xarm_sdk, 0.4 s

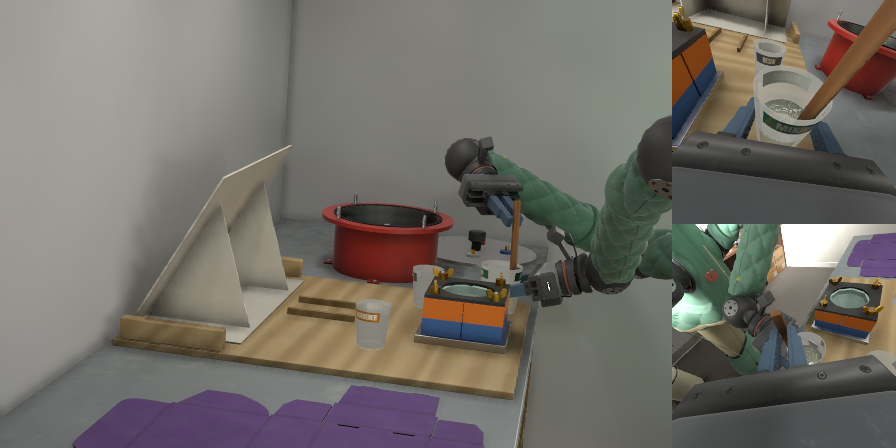R 569 -482 178, -17 91 -38, 98 19 2, 11. L 598 -449 51, 82 -47 -32, -50 -86 0, 67. Base. Camera 1302 1445 576, -20 -96 -21, -98 19 7
right.set_servo_cartesian([569.2, -482.2, 178.0, 177.0, -67.9, 103.7])
right.set_gripper_position(84)
left.set_servo_cartesian([598.5, -449.2, 51.4, -179.2, -71.2, -30.9])
left.set_gripper_position(521)
base.move(0.0, 0.0, 0.0)

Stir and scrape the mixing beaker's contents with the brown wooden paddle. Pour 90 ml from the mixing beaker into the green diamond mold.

right.set_servo_cartesian([609.3, -434.4, 177.9, 178.1, -68.1, 103.0])
right.set_gripper_position(1)
left.set_servo_cartesian([600.8, -448.8, 50.7, -179.2, -71.2, -30.8])
left.set_gripper_position(495)
base.move(0.1, -0.1, -0.1)
